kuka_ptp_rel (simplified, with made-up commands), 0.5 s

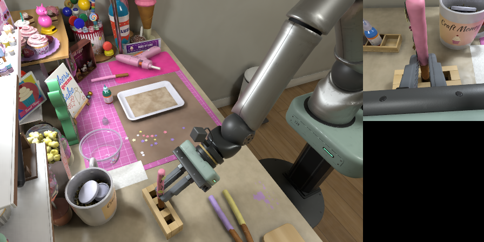R joints -5 36 3 117 0 -35 -2, 683 81 859, 88 12 -47, 13 -99 0, 15. Torso joints 430. Camera 782 344 1374, -32 -63 -71, -91 42 4

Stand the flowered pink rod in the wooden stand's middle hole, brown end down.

PTP_REL {A1 -0.07, A2 1.66, A3 -0.04, A4 -0.14, A5 0.00, A6 -1.52, A7 -0.04}
GRIP(12.1)
